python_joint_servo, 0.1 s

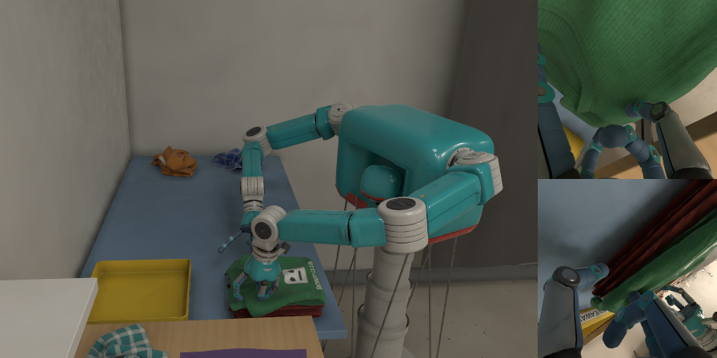R joints 53 50 -68 107 69 -32 -5, 465 -68 62, 28 71 -65, 23 61 76, 34, tips 0 -37 123, -17 0 79, 0 11 123, -98 0 106. L joints 81 36 -82 74 -90 70 -145, 549 125 70, 6 -11 -99, -94 32 -9, 36, tips 0 6 120, 99 0 106, 0 -43 123, 17 0 79. Torso joints 424. Base. Camera 990 983 786, -43 -82 -38, -89 45 4
right.servo_j([0.928, 0.879, -1.192, 1.871, 1.213, -0.562, -0.083])
right.gripper.move(0.034)
right.move_thumb(0.000, -0.037, 0.123)
right.move_index(-0.017, 0.000, 0.079)
right.move_middle(0.000, 0.011, 0.123)
right.move_ring(-0.098, 0.000, 0.106)
left.servo_j([1.415, 0.621, -1.436, 1.289, -1.568, 1.227, -2.529])
left.gripper.move(0.036)
left.move_thumb(0.000, 0.006, 0.120)
left.move_index(0.099, 0.000, 0.106)
left.move_middle(0.000, -0.043, 0.123)
left.move_ring(0.017, 0.000, 0.079)
torso.move(0.424)
base.move(0.000, 0.000, 0.000)

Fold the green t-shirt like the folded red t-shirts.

right.servo_j([0.928, 0.867, -1.194, 1.860, 1.206, -0.562, -0.082])
right.move_index(-0.017, 0.000, 0.080)
right.move_middle(0.000, 0.010, 0.123)
left.servo_j([1.406, 0.611, -1.443, 1.281, -1.580, 1.216, -2.545])
left.move_index(0.098, 0.000, 0.106)
left.move_ring(0.017, 0.000, 0.080)
